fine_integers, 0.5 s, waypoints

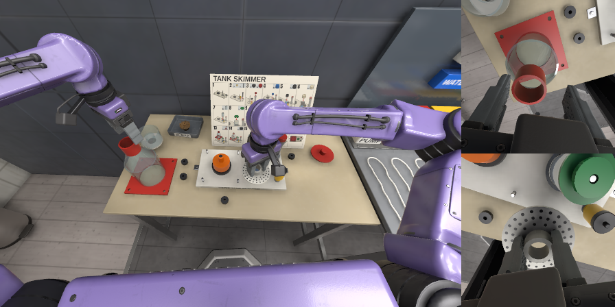R 388 -98 934, 0 -1 -100, 41 -91 1, 33. L 474 281 1023, 1 -1 -100, -58 -82 1, 68. Base. Head -3 54. Camera 123 -3 1386, 59 -3 -81, -5 -100 0
38751,-9831,93393,30609,6622,-31,3349,47445,28123,102262,29852,-9445,158,6751,0,0,0,-514,9427

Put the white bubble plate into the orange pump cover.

47150,446,90287,30701,6644,60,2454,46620,29811,102286,29921,-9447,-1,6751,1,0,3,-504,9426
